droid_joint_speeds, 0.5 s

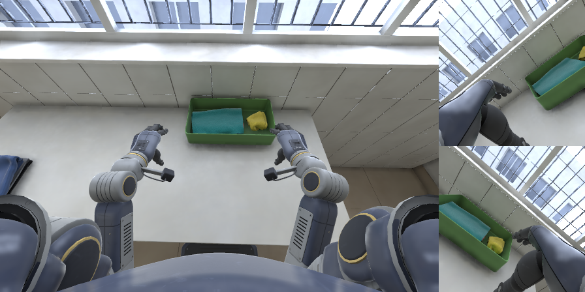R joints 35 -22 -23 138 13 -60 -23, 402 -197 1005, 42 3 -91, 91 6 42, 96, tips 16 -12 123, 21 105 124, 4 107 126, -13 107 121, -28 104 102. L joints -2 -21 7 138 10 -56 -7, 400 200 1005, 42 -3 -91, -90 5 -42, 96, tips 15 12 123, 21 -105 124, 4 -106 126, -13 -107 122, -28 -103 103. Torso joints 640. Base. Head 0 58. Camera 99 1 1487, 53 0 -85, 0 -100 0

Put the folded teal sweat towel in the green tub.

[0.00, -0.04, 0.01, 0.01, 0.00, 0.03, -0.01, 0.00, 0.000, 0.000, 0.000, 0.000, 0.000, 0.000, 0.000, 0.000, 0.000, 0.000, 0.000, 0.000, 0.000, 0.000, 0.000, 0.00, -0.02, 0.01, 0.01, 0.02, 0.01, -0.01, 0.00, 0.000, 0.000, 0.000, 0.000, 0.000, 0.000, 0.000, 0.000, 0.000, 0.000, 0.000, 0.000, 0.000, 0.000, 0.000, 0.000, 0.000, 0.000, 0.000, 0.00, 0.00]
